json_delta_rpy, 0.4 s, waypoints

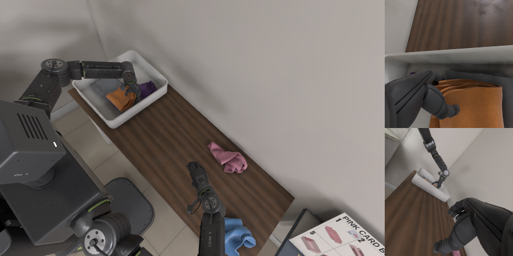R 404 -233 990, 16 34 -93, 40 84 37, 64, tips 13 1 104, 17 78 105, 4 78 105, -10 78 102, -23 78 90. L 501 346 854, -38 38 -84, -60 59 54, 30, tips 12 -18 104, 18 -60 106, 3 -61 105, -10 -61 102, -23 -63 92. Base. Camera 188 -304 1828, 40 24 -89, 70 -70 13

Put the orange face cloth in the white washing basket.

{"right": {"position": {"x": -0.1, "y": -0.1, "z": 0.0}, "thumb": {"thumb_x": 0.0, "thumb_y": -0.3, "thumb_z": 0.0}, "middle": {"middle_x": 0.0, "middle_y": -0.4, "middle_z": 0.3}, "ring": {"ring_x": -0.1, "ring_y": 0.5, "ring_z": 0.0}, "little": {"little_x": 0.0, "little_y": 0.3, "little_z": 0.1}}, "left": {"position": {"x": 20.4, "y": -24.4, "z": 31.2}, "rotation": {"roll": -6.2, "pitch": -6.2, "yaw": 0.3}, "grip": 0.41, "thumb": {"thumb_x": 0.0, "thumb_y": 1.8, "thumb_z": 0.0}, "index": {"index_x": 0.0, "index_y": -1.3, "index_z": 0.0}, "middle": {"middle_x": 0.0, "middle_y": -1.8, "middle_z": 0.0}, "ring": {"ring_x": 0.0, "ring_y": -1.3, "ring_z": 0.0}, "little": {"little_x": 0.0, "little_y": -1.5, "little_z": 0.0}}, "base": {"forward": 0.0, "left": -0.1, "turn_left": 0.0}}
